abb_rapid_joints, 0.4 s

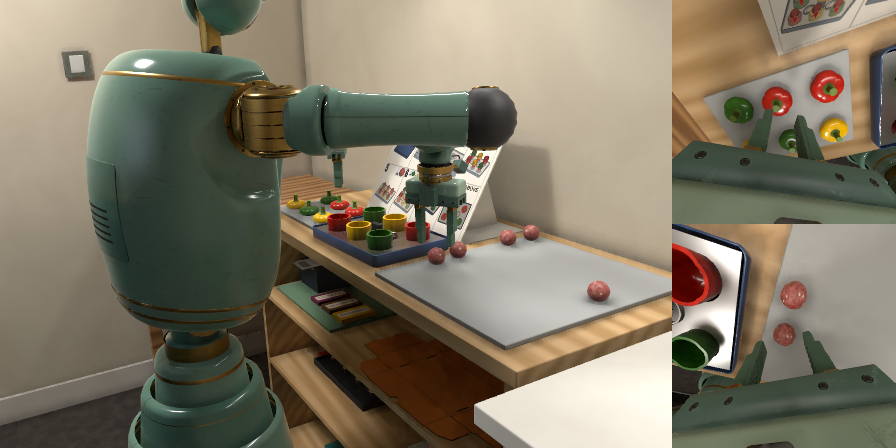R joints 100 50 -103 117 112 -94 72, 445 -213 864, 0 0 -100, 40 -92 0, 52. L joints 90 47 -82 86 118 -110 36, 560 293 890, -1 1 -100, -62 -78 0, 31. Torso joints 262. Base. Camera -380 -1092 1244, 53 80 -27, 82 -57 -6
T_ROB_R: MoveAbsJ [100.4,50.0,-102.6,116.8,112.1,-94.0,72.0], vmax, fine, tool0;
T_ROB_R: g_MoveTo 51.7;
T_ROB_L: MoveAbsJ [90.3,46.9,-81.7,86.3,118.5,-110.3,36.0], vmax, fine, tool0;
T_ROB_L: g_MoveTo 31.0;
Set_torso [262.0];
Set_base [0.0,0.0,0.0];

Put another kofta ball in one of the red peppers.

T_ROB_R: MoveAbsJ [96.4,49.2,-103.1,115.1,107.2,-91.1,70.8], vmax, fine, tool0;
Set_base [0.0,0.1,0.0];
